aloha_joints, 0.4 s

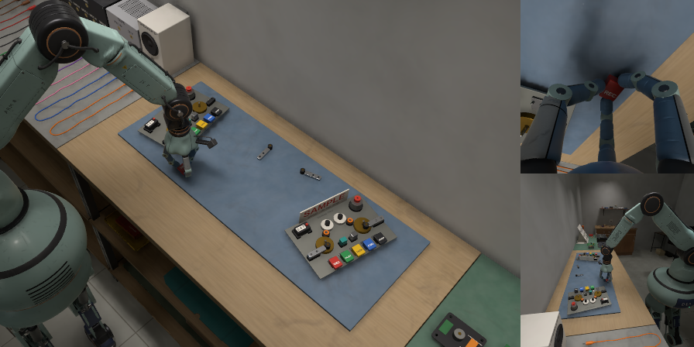R joints 108 45 104 9 33 151, -172 -478 885, 0 0 -100, -5 100 0, 23, tips 0 -12 145, 22 12 145, -19 10 146. Torso joints 310. Base. Camera -1022 118 2085, 43 -47 -77, -72 -69 2
[1.890, 0.781, 1.816, 0.163, 0.579, 2.638, 0.16, 0.000, -0.012, 0.145, 0.022, 0.012, 0.145, -0.019, 0.010, 0.146, 0.310, 0.000, 0.000, 0.000]

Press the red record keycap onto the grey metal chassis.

[1.883, 0.716, 1.815, 0.162, 0.630, 2.044, 0.06, 0.000, -0.005, 0.141, 0.010, 0.006, 0.140, -0.007, 0.004, 0.140, 0.310, 0.000, 0.000, 0.000]
